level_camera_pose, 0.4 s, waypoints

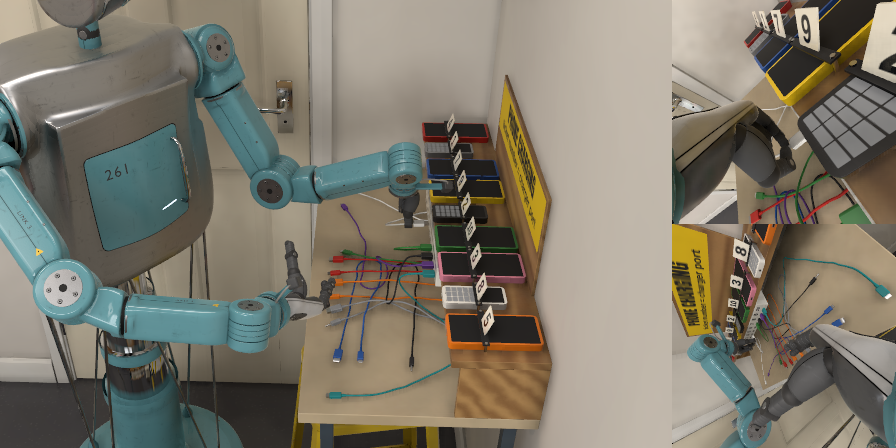R -43 871 1152, 8 -21 98, 59 80 12, 96, tips 15 -12 123, 21 106 124, 4 106 125. L 163 992 1464, 3 100 -9, -1 -9 -100, 0, tips 17 -38 107, 19 -51 109, 7 -45 62. Base. Camera 1072, 0 56 83, 100 0 0
R489718538508479598559580512096t500500500i500500500m500500500 L541748616503600491499491400000t500500500i500500500m500500500 B500500500

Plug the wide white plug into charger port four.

L542748616t502489494i502511493
